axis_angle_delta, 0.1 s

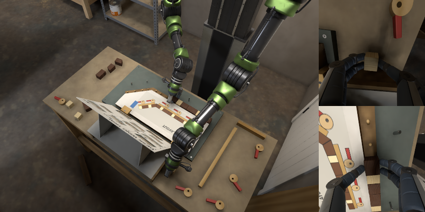R 301 -61 61, -3 1 -100, -100 -1 3, 32, tips 0 -24 144, 12 25 146, -12 25 146. L 632 156 42, 0 0 -100, 100 4 0, 23, tips 0 19 144, 12 -21 146, -12 -21 146. Base. Camera 907 288 1094, -42 -32 -85, -59 81 -1

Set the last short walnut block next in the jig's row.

right position: 0.1 -0.2 1.8; rotation: 0.05 0.99 -0.15 0.1; gripper: 4.2; thumb: 0.0 -0.7 0.1; index: 0.0 0.6 0.0; middle: 0.0 0.7 0.0
left position: -0.4 0.4 1.9; rotation: 0.00 0.01 1.00 6.0; gripper: 0.8; thumb: 0.0 -2.6 -1.2; index: 0.0 2.3 -0.9; middle: 0.0 2.4 -1.0
base: 0.0 0.0 0.0
